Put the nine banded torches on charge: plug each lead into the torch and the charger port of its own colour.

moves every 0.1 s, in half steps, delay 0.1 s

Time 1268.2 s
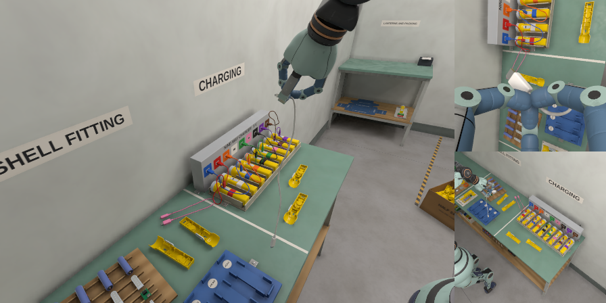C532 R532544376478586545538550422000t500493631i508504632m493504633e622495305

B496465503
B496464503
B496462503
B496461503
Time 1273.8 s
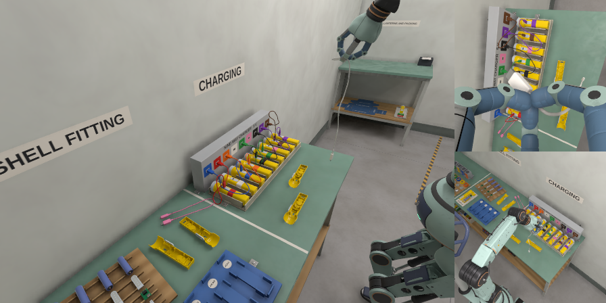C532 R598544464475586543544550425000t500493631i508504632m493504633e692495399

hold
hold
hold
hold
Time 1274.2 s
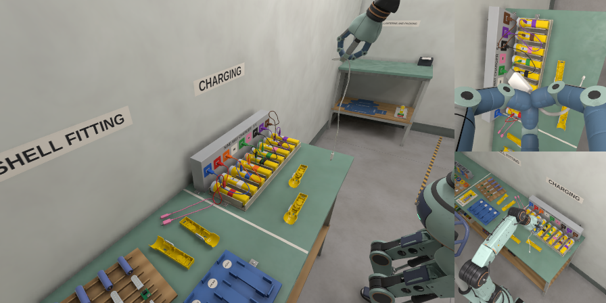C532 R598544464475586543544550425000t500493631i508504632m493504633e692495399

hold
hold
hold
hold
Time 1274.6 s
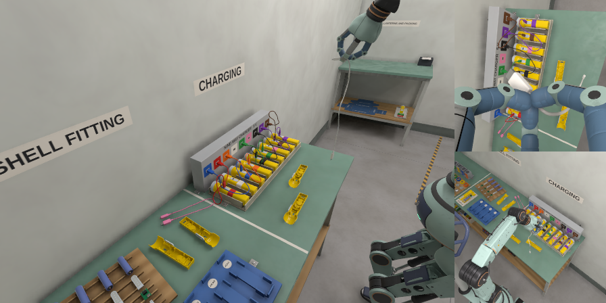C532 R598544464475586543544550425000t500493631i508504632m493504633e692495399

hold
hold
R494500495
R489502489
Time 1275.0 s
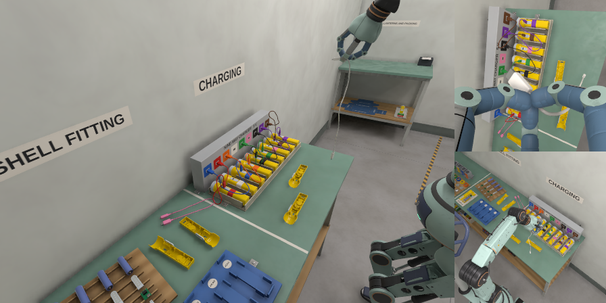C532 R598544463475586543544550425000t500493631i508504632m493504633e692495400

R482504480
R474504473
R465506465498498500500
R458508458
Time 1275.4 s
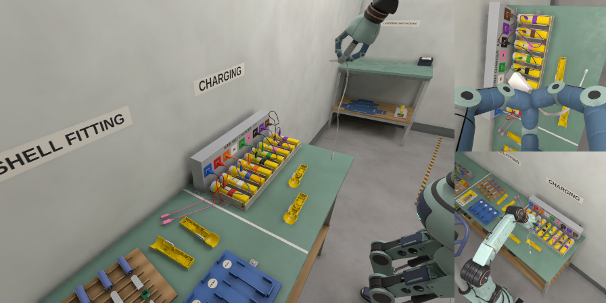C532 R594544459475586544544550425000t500493631i508504632m493504633e691495401

R451508449498498500500
R441510440498498500500
R434512431498498500500
R425514425498498500500
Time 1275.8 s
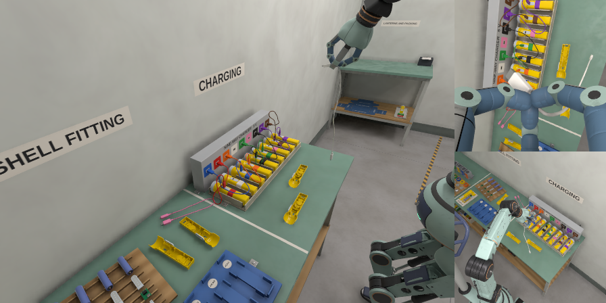C532 R584546448475587542545549425000t500493631i508504632m493504633e684496404

R418516416496496498500
R414516411
R414514411496498500500
R416514414496496500500
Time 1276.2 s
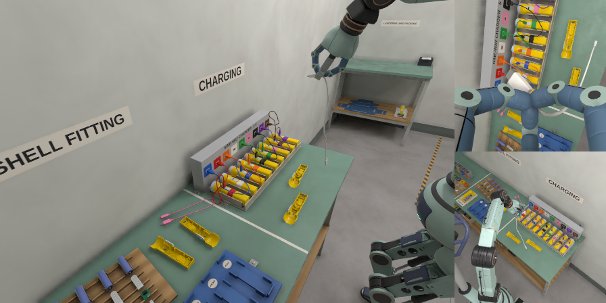C532 R564550427476588540547547425000t500493631i508504632m493504633e663501403

R419514418
R427514425
R434512431498498500500
R441510440
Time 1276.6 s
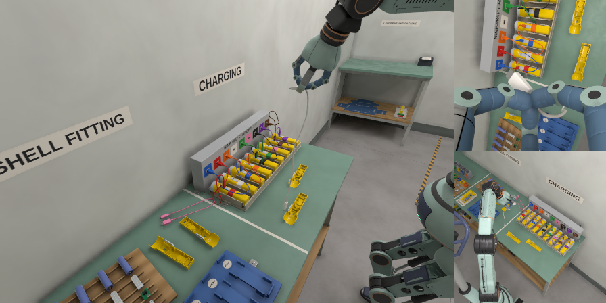C532 R548552411476589539548546426000t500493631i508504632m493504633e649507399

R451510449498498502500
R458508456498498502500
R467506465498498500500
R474506473
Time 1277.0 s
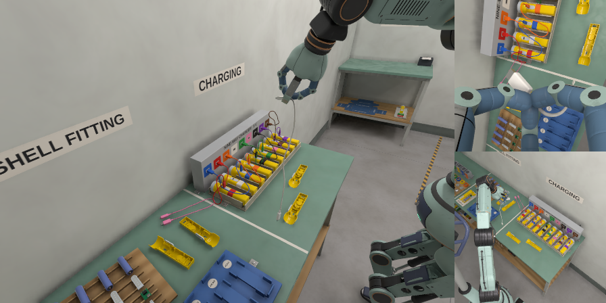C532 R537554399475589537549545426000t500493631i508504632m493504633e636515392

R482504482
R487502489
R494500495
hold
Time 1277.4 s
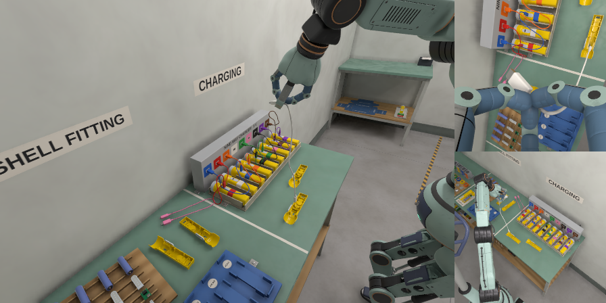C532 R532555395475590537550544426000t500493631i508504632m493504633e630521389

hold
hold
hold
hold
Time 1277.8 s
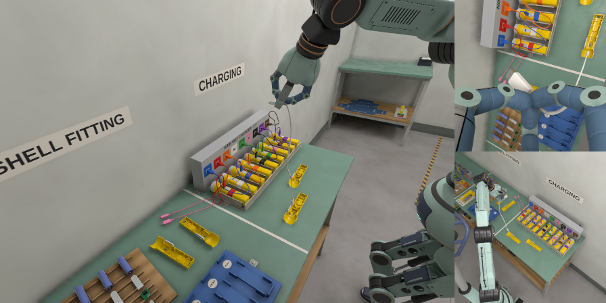C532 R532555395475590537550544426000t500493631i508504632m493504633e630521389

hold
hold
hold
hold
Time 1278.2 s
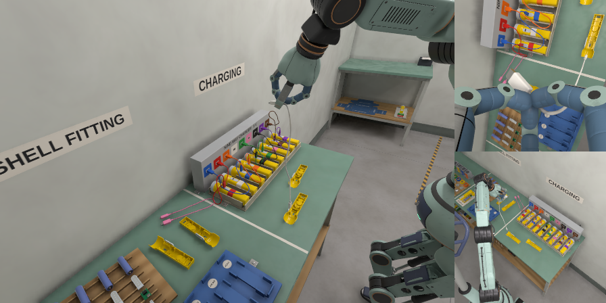C532 R532555395475590537550544426000t500493631i508504632m493504633e630521389

hold
hold
hold
hold
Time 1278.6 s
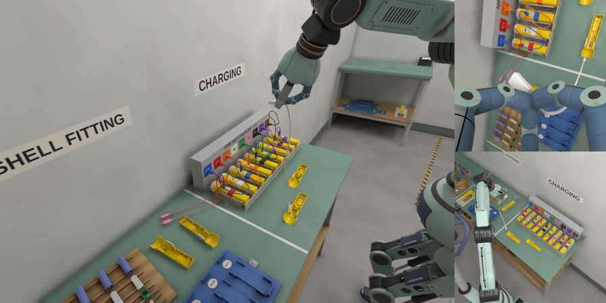C532 R532555395475590537550544426000t500493631i508504632m493504633e630521389

hold
hold
hold
hold
